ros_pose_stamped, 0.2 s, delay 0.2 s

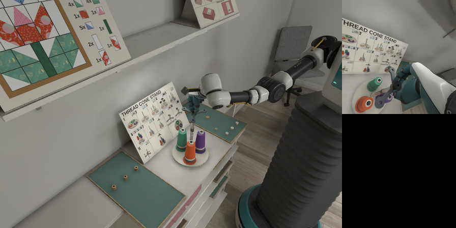R 623 -250 305, 0 -1 -100, -6 -100 1, 22, tips 13 27 125, 24 64 126, 6 65 126, -10 43 56, -22 41 51. Base. Camera 1026 529 941, -28 -75 -61, -94 34 1
pose: {position: {x: 0.6228, y: -0.2504, z: 0.3054}, orientation: {x: 1.000, y: -0.028, z: 0.002, w: 0.004}}
gripper: {position: 0.0220}
thumb: {thumb_x: 0.0133, thumb_y: 0.0274, thumb_z: 0.1246}
index: {index_x: 0.0244, index_y: 0.0637, index_z: 0.1263}
middle: {middle_x: 0.0058, middle_y: 0.0650, middle_z: 0.1256}
ring: {ring_x: -0.0101, ring_y: 0.0431, ring_z: 0.0558}
little: {little_x: -0.0218, little_y: 0.0414, little_z: 0.0510}
base: {forward: 0.0000, left: 0.0000, turn_left: 0.000}

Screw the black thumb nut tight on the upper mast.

pose: {position: {x: 0.6229, y: -0.2492, z: 0.3059}, orientation: {x: 0.972, y: 0.236, z: 0.002, w: 0.002}}
gripper: {position: 0.0331}
thumb: {thumb_x: 0.0144, thumb_y: 0.0233, thumb_z: 0.1245}
index: {index_x: 0.0240, index_y: 0.0717, index_z: 0.1253}
middle: {middle_x: 0.0058, middle_y: 0.0710, middle_z: 0.1251}
ring: {ring_x: -0.0101, ring_y: 0.0415, ring_z: 0.0594}
little: {little_x: -0.0218, little_y: 0.0410, little_z: 0.0541}
base: {forward: 0.0001, left: 0.0002, turn_left: 0.000}
